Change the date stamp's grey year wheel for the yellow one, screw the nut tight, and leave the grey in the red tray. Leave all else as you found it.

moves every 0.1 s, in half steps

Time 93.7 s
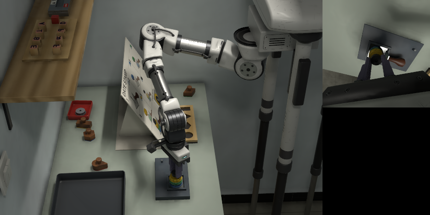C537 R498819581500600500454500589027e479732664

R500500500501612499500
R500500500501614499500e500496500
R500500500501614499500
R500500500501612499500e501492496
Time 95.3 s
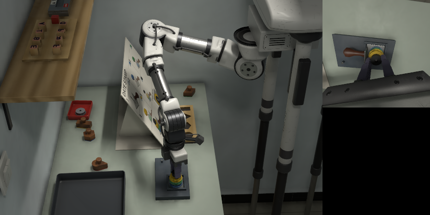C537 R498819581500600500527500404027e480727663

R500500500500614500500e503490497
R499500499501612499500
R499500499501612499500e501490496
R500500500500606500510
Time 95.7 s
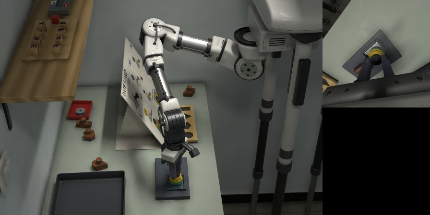C537 R498819581500600500446501416027e480726662

R500500500500566500500
R500500500500524500500
hold
hold
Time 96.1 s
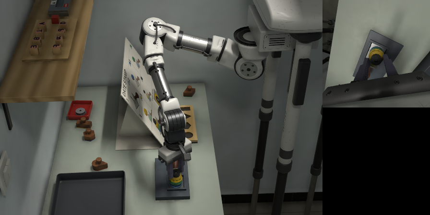C537 R498819581500600500424500435037e480725662

hold
R500500500499456501500e501498499
R500500500499412501500
R500500500499396501500e499508504
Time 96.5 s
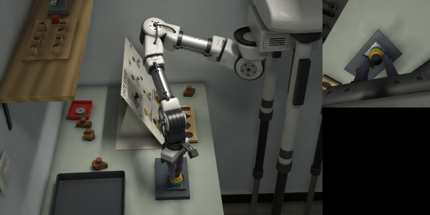C537 R498819581500600500456500410037e480726662

R500500500500394500500
R500500500500394500500e499506501
R500500500499394501500
R500500500499394501500e499506501
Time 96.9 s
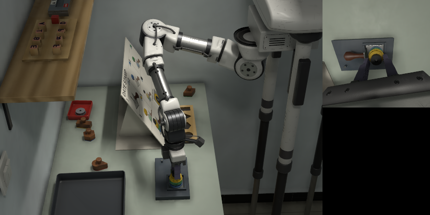C537 R498819581500600500533500406037e480728663

R500500500499394501500
R500500500499396501500e500504500
R500500500499396501500
R500500500500394503500e499504501
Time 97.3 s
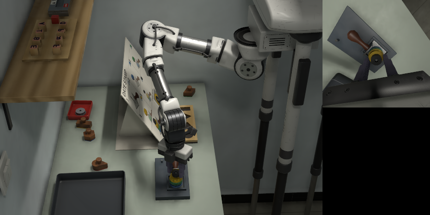C537 R498819581500600499590500456037e479729664

R500500500501394501500
R500500500500394500500e499504501
R500500500499394501500
R499500501499394501500e500502500
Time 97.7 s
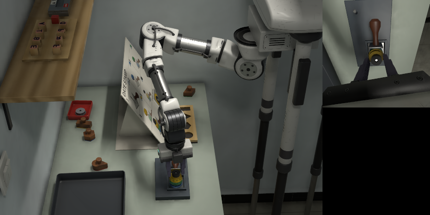C537 R498819581500600500594500533037e479730664

R500500500499394501500
R500500500499394501500e500502500
R500500500499394501500
R500500500500396503500e500500497
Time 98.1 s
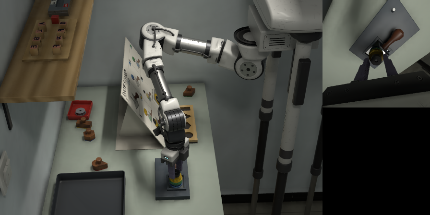C537 R498819581500600500544500590037e479731664

R500500500499396501500
R500500500499394501500e500504500
R500500500499394501500
R500500500499394501500e500502500
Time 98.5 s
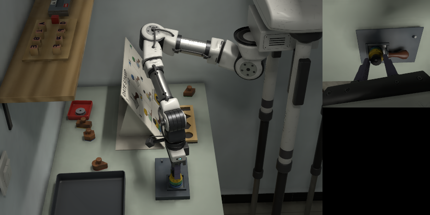C537 R498819581500600500467500595037e479732665

R500500500500402500500
R500500500501438501500
hold
R500500500500496500500
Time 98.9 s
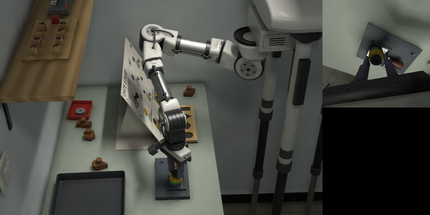C537 R498819581500600501435499576037e479733664

R500500500499500499479
hold
hold
hold
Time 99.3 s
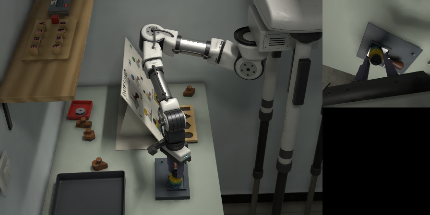C537 R498819581500600500435500576037e479733665

hold
hold
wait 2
R500500500500544500500e501492496
R500500500501588499500
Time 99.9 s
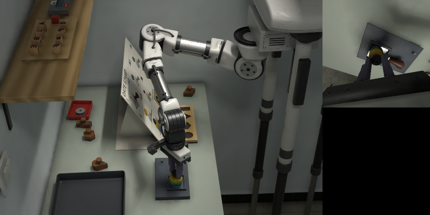C537 R498819581500600500445500583027e479733665

R500500500501604499500e501492496
R499500501501606499500
R499500501501606499500
R500500500501606499500e500496497
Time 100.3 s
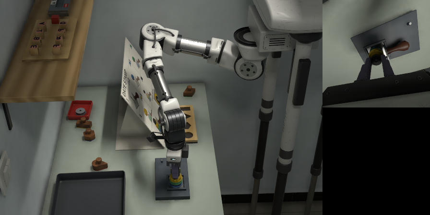C537 R498819581500600500520500598027e479732665

R500500500501606499500
R500500500501606499500e501492496
R500500500501608499500
R500500500501608499500e501494496
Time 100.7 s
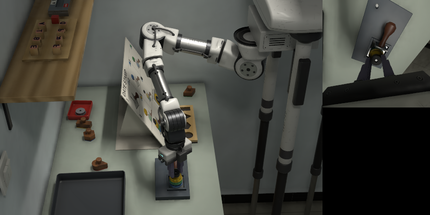C537 R498819581500600500584500555027e479731664

R500500500501606499500
R500502500501606499500e500494497
R500502500500606497500
R500502500500606497500e501494499
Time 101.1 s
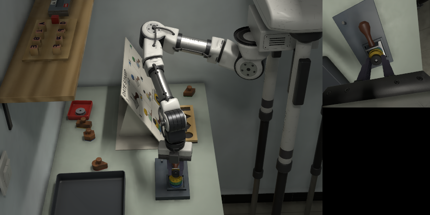C537 R498819581500600500598500480027e479730664

R500502500500606497500
R500502500500606497500e503492497
R500502500499608499500
R501502499500604500500
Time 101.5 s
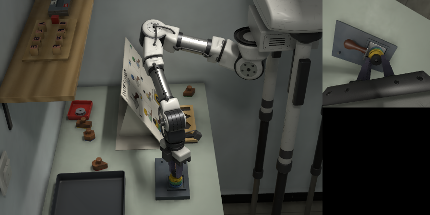C537 R498819581500600500554500416027e479728663

R499502499499584499500e501496499
R499502499499562499500
R499500499499534499500
hold
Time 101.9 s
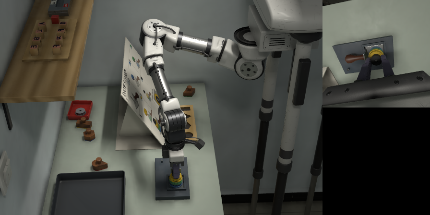C537 R498819581500600500510500401027e480727663

hold
R499502499500518500500
R499502499500532500500
R499500499499524501500
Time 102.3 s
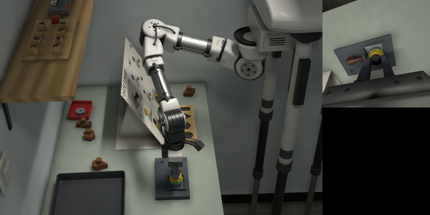C537 R498819581500600501498501400027e479727662

hold
hold
R499500499500518500500
R499500499500532500500
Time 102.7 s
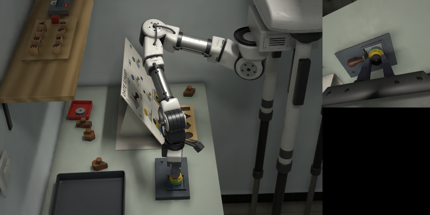C537 R498819581500600501489501401027e480727663

R499500499499524501500
R499500499499510501500
Re501494499
hold
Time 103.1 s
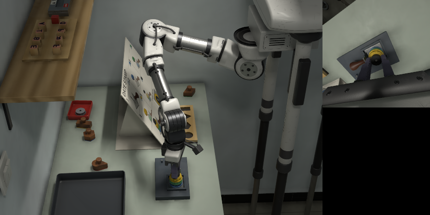C537 R498819581500600500478500402027e480727662

hold
R499500499499516499500
R499500499499532499500
R500500500499524501500
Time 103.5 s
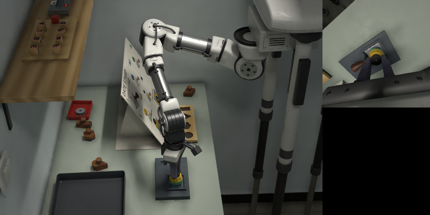C537 R498819581501600500467501406027e480727663

hold
hold
R499500499
R499500499500504500500
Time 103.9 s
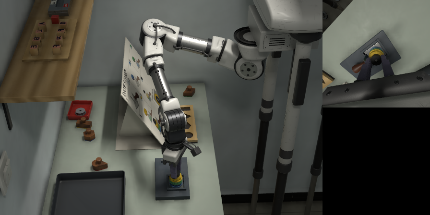C537 R498819581500600500463500407027e480727663

R499500499500518500500
R499500499500530500500e501492499
R499500499500524500500
hold
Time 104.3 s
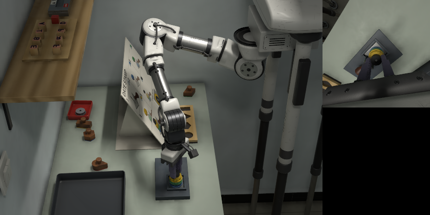C537 R498819581500600500449501414027e480726662

hold
R500500500499516501500
R500500500499532501500
R500500500500524500500
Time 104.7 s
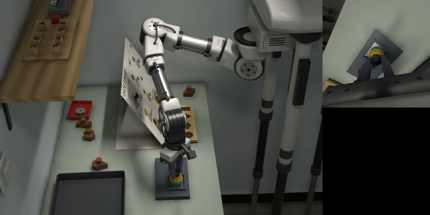C537 R498819581500600500439500421027e480726662

hold
hold
R499500499500518500500
R499500499500532500500e501492496
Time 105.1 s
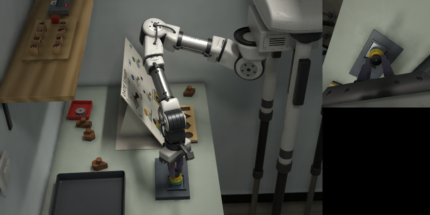C537 R498819581500600500430500428027e480726662

R500500500500526500500
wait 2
R499500499
hold
R499500499499502501500
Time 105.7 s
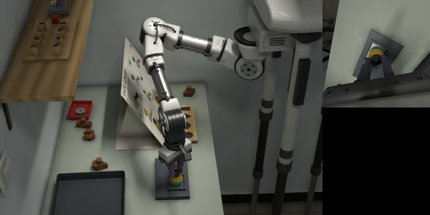C537 R498819581500600500425500434027e480725662

R499500499499504501510
hold
hold
hold
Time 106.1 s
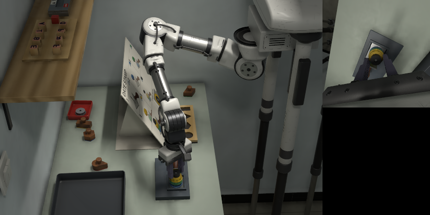C537 R498819581500600500424500435037e480725662

hold
hold
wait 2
R500500500500458500500
R500500500500414500500e497510506
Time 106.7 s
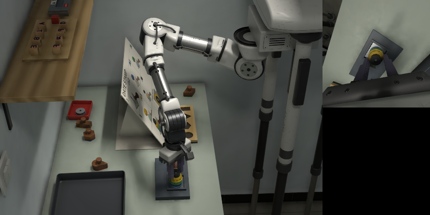C537 R498819581500600500439500421037e480726662

R500500500500396500500e499506501
R500500500499402501500
R500500500499438501500
R500502500500476500500
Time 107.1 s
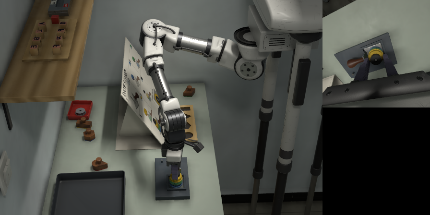C537 R498819581500600500491500400037e480727663

hold
R500500500500500500479
hold
hold
hold
